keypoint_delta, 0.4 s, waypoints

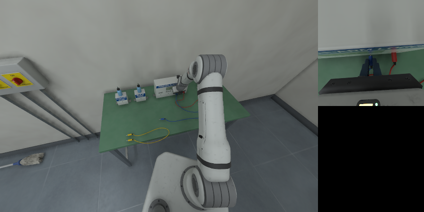R 162 687 691, -5 91 40, 97 -6 25, 10. Base. Head 16 52. Camera 736, 0 78 62, 100 0 0

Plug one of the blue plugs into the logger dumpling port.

R496500515509500505489501500 B500500500 E499500
